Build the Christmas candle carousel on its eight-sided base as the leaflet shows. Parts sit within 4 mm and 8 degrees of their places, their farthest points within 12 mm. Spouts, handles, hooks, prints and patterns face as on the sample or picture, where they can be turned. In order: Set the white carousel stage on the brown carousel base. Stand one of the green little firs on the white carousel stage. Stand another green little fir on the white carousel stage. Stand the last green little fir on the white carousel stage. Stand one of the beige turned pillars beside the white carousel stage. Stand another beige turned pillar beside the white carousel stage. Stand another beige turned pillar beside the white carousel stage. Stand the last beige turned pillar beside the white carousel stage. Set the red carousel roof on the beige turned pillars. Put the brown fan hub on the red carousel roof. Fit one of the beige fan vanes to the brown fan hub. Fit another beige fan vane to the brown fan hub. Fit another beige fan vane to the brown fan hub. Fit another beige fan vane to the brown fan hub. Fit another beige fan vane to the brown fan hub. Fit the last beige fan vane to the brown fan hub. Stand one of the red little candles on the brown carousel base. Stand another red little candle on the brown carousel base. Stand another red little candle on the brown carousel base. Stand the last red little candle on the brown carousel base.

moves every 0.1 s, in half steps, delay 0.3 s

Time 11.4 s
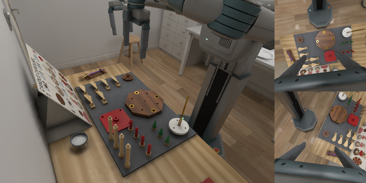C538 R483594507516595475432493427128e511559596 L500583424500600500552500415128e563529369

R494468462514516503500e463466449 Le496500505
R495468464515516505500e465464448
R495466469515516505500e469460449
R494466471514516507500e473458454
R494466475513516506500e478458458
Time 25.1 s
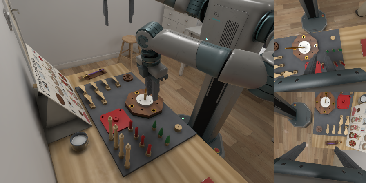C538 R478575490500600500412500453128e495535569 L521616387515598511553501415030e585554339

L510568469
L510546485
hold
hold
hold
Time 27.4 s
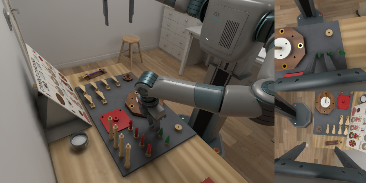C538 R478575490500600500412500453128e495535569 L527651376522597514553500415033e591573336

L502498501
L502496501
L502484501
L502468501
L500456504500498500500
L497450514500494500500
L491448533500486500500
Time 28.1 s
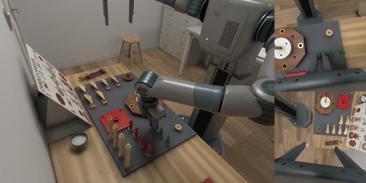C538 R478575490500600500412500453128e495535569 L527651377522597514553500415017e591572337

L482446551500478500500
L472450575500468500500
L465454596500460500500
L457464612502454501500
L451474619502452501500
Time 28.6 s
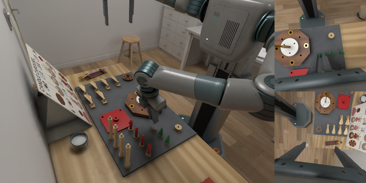C538 R478575490500600500412500453128e495535569 L525641380521597515558500418017e589568337

L454488613502454501500e447502550
L459500602502458501500e450502549
L467512582502468501500e459508543
L477520562502476501500e470516534
L486526538
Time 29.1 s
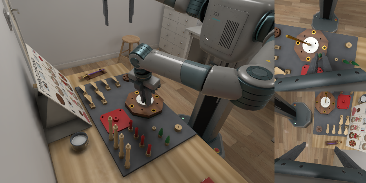C538 R478575490500600500412500453128e495535569 L516635401516597520579500439017e579567345

L495528520
L498520508
L501512503
L502504501499500502500
hold
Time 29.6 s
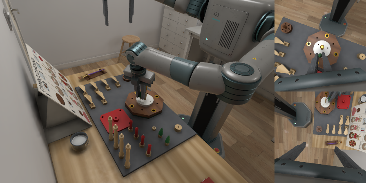C538 R478575490500600500412500453128e495535569 L511639413513597523588500452017e574569351

hold
hold
hold
hold
hold
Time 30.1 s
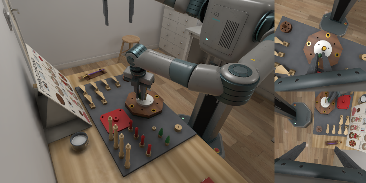C538 R478575490500600500412500453128e495535569 L511641414512597523588500453017e574570351

hold
L504500497498500499500
L504504497
L503508499
L503510499501500498500
L503510499504500497500
L503510499505500494500
L504510497506500492500
L503512499506500492500
L503514499
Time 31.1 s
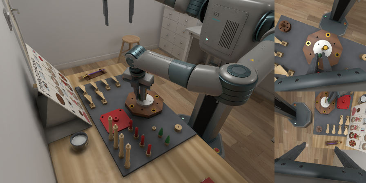C538 R478575490500600500412500453128e495535569 L511642414513597522588499453017e573571352

L504516500
L504516500
L504518500
L504520500
L504522500
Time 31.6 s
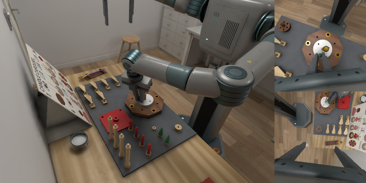C538 R478575490500600500412500453128e495535569 L510644413517595526588497453017e573573353

L501500498500500500500
L503500499
hold
hold
hold
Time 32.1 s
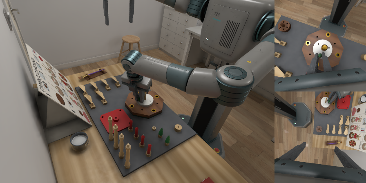C538 R478575490500600500412500453128e495535569 L510645413517595526588497453017e573573353

hold
L503500499499500502513
L504500500497500501500
hold
hold
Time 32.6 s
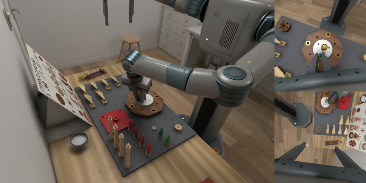C538 R478575490500600500412500453128e495535569 L510645413517595526588497453017e573573353

L503496499
L500484496
L498468490
L494448484
L495434478500498500500
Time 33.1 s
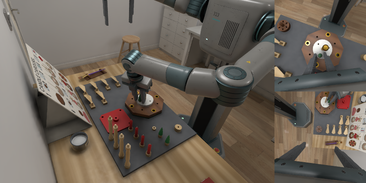C538 R478575490500600500412500453128e495535569 L511645413517595525588497453030e573573353

L500430467500492500500
L509434453500484500500
L524446432499474502500
L540454413498466504500
L555468396498458504500
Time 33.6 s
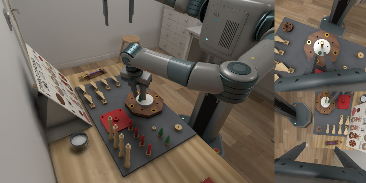C538 R478575490500600500412500453128e495535569 L509637411517595525588497453030e573568352

L566478383498452504500
L571488377496450503500
L574496374496450503500
L576504375496450503500e623492429
L575512377497448501500e626498437
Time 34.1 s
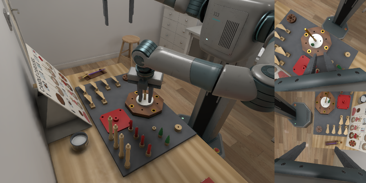C538 R478575490500600500412500453128e495535569 L516628393509596527597498475030e587563337

L574518380497450501500e621502447
L569524389497454501500e611508458
L561528405497462501500
L551534422497472501500
L536536449
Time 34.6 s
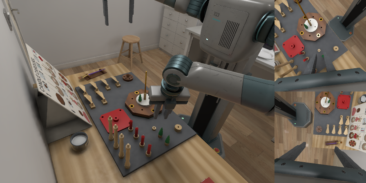C538 R478575490500600500412500453128e495535569 L529628371498596526600500507030e613562323

L520536472498492499500
L511526492
L504516500
hold
hold
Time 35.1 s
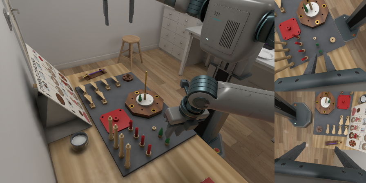C538 R478575490500600500412500453128e495534569 L539634354492597524596501528030e628565318

hold
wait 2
L500508504500500500503
L498520508502500501500
L497536512
L494544513
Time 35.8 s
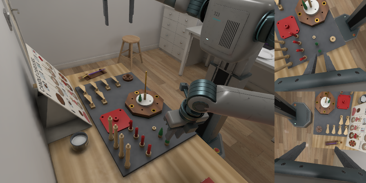C538 R478575490500600500412500453128e495534569 L540637354493597524596500529030e628566318

L496548513
L496546513
L498542513
L499538511
hold
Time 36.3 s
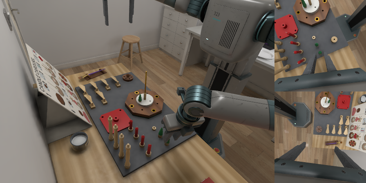C538 R478575490500600500412500453128e495534569 L539644356492597525596500529033e626569319

L501512503
L502504501
hold
hold
hold
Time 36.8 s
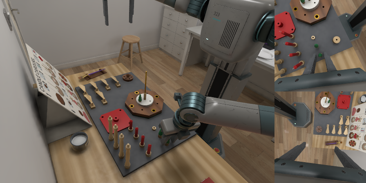C538 R478575490500600500412500453128e495534569 L538651357492597524596500529033e625573320

L502498501500500500467
hold
hold
hold
L502490501
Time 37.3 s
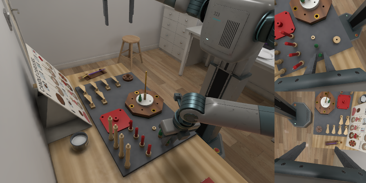C538 R478575490500600500412500453128e495534569 L538651357492597524596500529018e625573320

L502476501
L502456501
L503440504500498500500
L500428513500490500500e498464495
L498422528501482498500e493462497
L495424551501472498500e485464499
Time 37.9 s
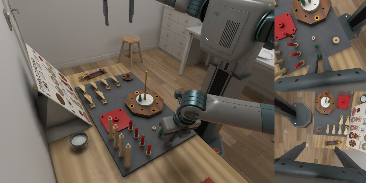C538 R478575490500600500412500453128e495534569 L538648357492597524596500529017e625572320

L492430576501464498500e471466504
L489442601502458496500e455476511
L485458619502454496500
L482474629502452496500
L478486636502452496500
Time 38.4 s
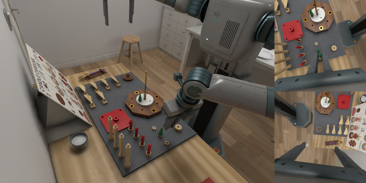C538 R478575490500600500412500453128e495535569 L537634364490597523591500542017e624565319

L474496636502450496500
L468506635502450496500
L463516627504452497500e394516558
L460526614503456499500e403522558
L461534594503462499500e415524557
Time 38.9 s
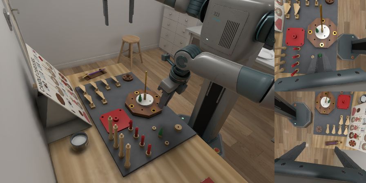C538 R478575490500600500412500453128e495535569 L533629391485597519571497571017e610563324

L467540573503472499500
L477540551502482501500
L489538528
L497530512
L501518503
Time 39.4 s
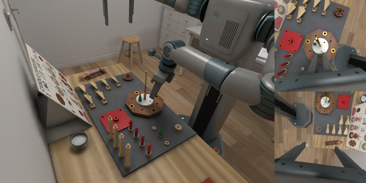C538 R478575490500600500412500453128e495535569 L525635411483597516549495587017e592567335

hold
hold
hold
hold
hold
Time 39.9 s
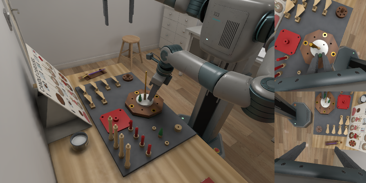C538 R478575490500600500412500453128e495535569 L524640414482597516547495588017e589571337

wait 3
L501500498
L501504498499500497500
L501508498
L502512501
L504510500500500504500
L506508501500500509500
L507508499499500511500
L507508499500500513500
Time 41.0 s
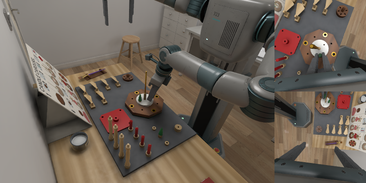C538 R478575490500600500412500453128e495535569 L523641414483597515547495588017e589571338

L505508498498500513500
L504508500498500513500
L504510500
L504514500500500504500
L503518499
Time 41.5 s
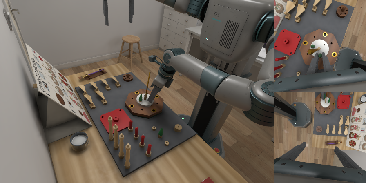C538 R478575490500600500412500453128e495535569 L524643414477596515547498588017e591574336

L503520499
L503520499
L503522499
hold
L501500498500500500500
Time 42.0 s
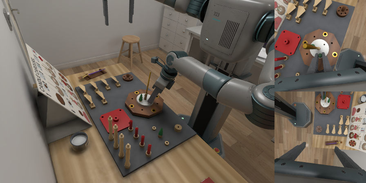C538 R478575490500600500412500453128e495535569 L524645414472595515548500588017e593576336

hold
L503500499
hold
L503500499498500499500
hold
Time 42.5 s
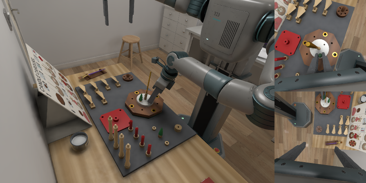C538 R478575490500600500412500453128e495535569 L524645414472595515548500588017e593576335

L503500499499500497513
hold
hold
hold
L504492500
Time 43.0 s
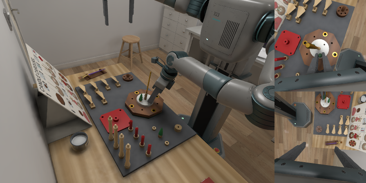C538 R478575490500600500412500453128e495535569 L524645414472595515548500588019e593576336

L509476495
L515458492
L520442487500498500500
L526436479500494500500
L528436465498488499500
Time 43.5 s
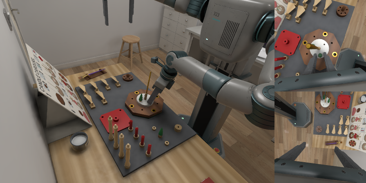C538 R478575490500600500412500453128e495535569 L524644414473595515548500588030e593575336

L531446444499478497500
L536462413497468496500e559466460
L540476386498460495500e578472453
L539490364498454495500e592480451
L538500354498452495500e594490457
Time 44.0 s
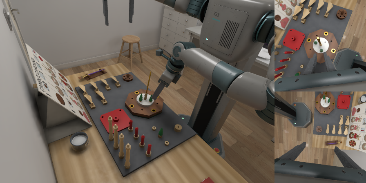C538 R478575490500600500412500453128e495535569 L528634410472595513544500590030e597568331

L531506357498452495500e590492461
L523514369498456495500
L516520390498464495500
L510526416499474497500
L504530446
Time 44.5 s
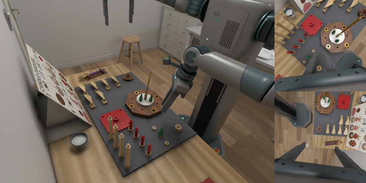C538 R478575490500600500412500453128e495535569 L535631384473596504514500599030e615564322

L499530470
L499522488
hold
L500502500
hold
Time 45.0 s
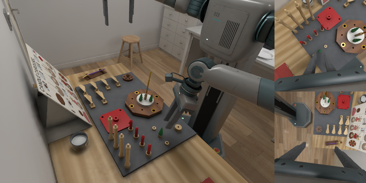C538 R478575490500600500412500453128e495535569 L537636367475597499497500600030e623566319

hold
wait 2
L498510499500500500503
L496522500
L491536500
L488542501
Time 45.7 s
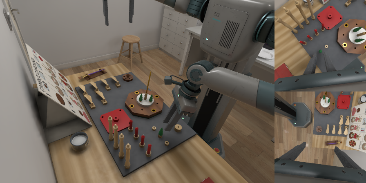C538 R478575490500600500412500453128e495535569 L536637367475597499497501600030e623567320

L488546501
L488548501
L490544502
L493538501
L496524500
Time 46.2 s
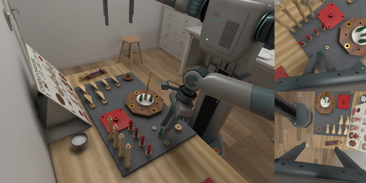C538 R478575490500600500412500453128e495535569 L535643367475597499497500600033e622571321

hold
hold
hold
hold
L502498501500498500467
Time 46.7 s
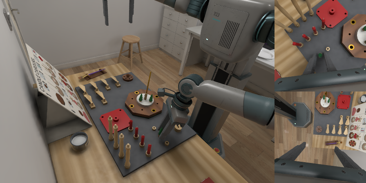C538 R478575490500600500412500453128e495535569 L533651367475597499497500600033e620575322

hold
hold
hold
hold
hold
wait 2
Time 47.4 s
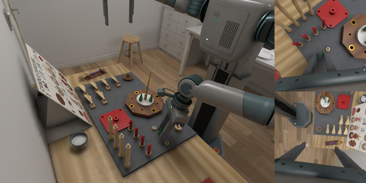C538 R478575490500600500412500453128e495535569 L533651367475597498496501600022e620575322

L503488499
L503474499
L505460504e497476496
L508452515502498501500e495474497
L517450535502492501500e489476499
L526450557502482501500
L536452582502472501500
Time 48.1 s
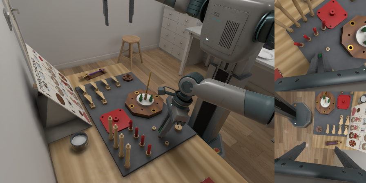C538 R478575490500600500412500453128e495535569 L533648367475597498496501600017e620573322

L543452603504460502500
L547452618504454502500
L545454626504450502500e407502541
L534458632504448502500e387504554
L514462631505448503500e371504573
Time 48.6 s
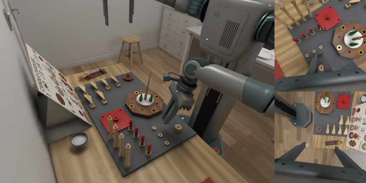C538 R478575490500600500412500453128e495535569 L537640376474597497486499599017e616570322

L486470625505450503500e363506589
L454478613505452503500
L431488597504454502500e377494598
L415496579504456502500e394474591
L411504564503464504500e414476581
